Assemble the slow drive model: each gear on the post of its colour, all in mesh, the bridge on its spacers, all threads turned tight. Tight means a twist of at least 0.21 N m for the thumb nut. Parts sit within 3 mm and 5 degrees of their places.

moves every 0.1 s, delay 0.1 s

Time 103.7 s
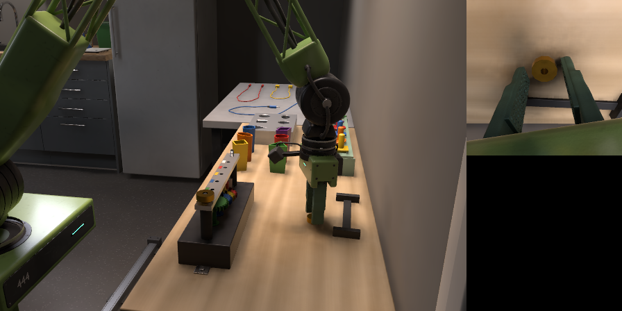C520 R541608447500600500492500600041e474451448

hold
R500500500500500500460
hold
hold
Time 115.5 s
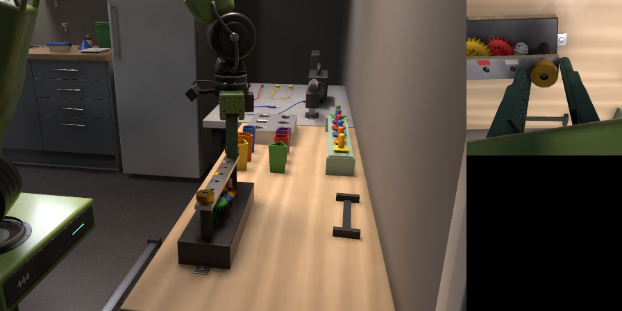C520 R500581469501600500487500599036e428428458

R500500500500461500500
R500501500500461500500
R500500500499460500500
R500500500499460500500
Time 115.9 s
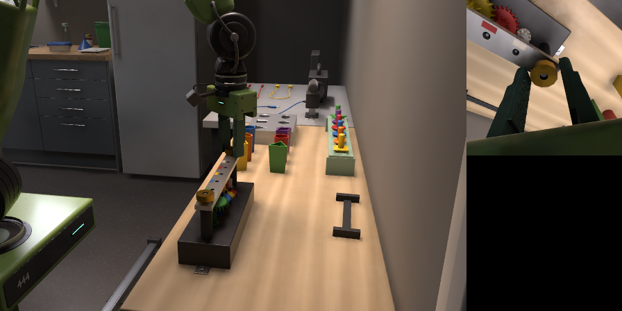C520 R500581469500600500433500574036e428428458

R500500500500461500500
R500500500500461500500
R500500500500460500500
R500500500500460500500
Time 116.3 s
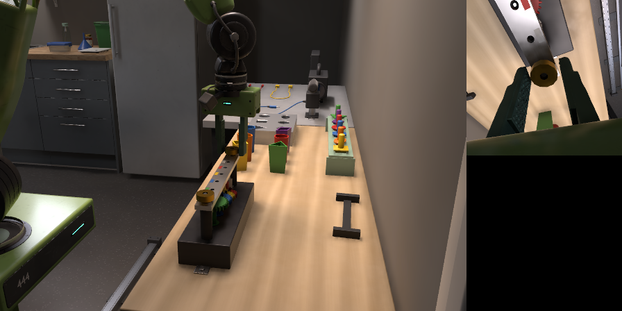C520 R500581469501600500403501523036e428428458

R500500500500461500500
R500500500500461500500
R500500500500461500500
R500500500499460500500
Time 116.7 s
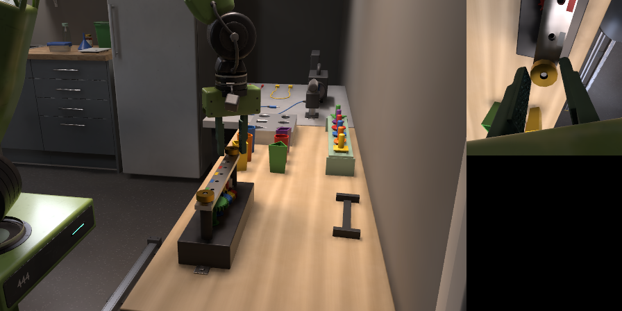C520 R500581469500600500407500464036e428428458

R500499500499460500500
R500500500500461500500
R500500500500463500464
R500500500500476500500
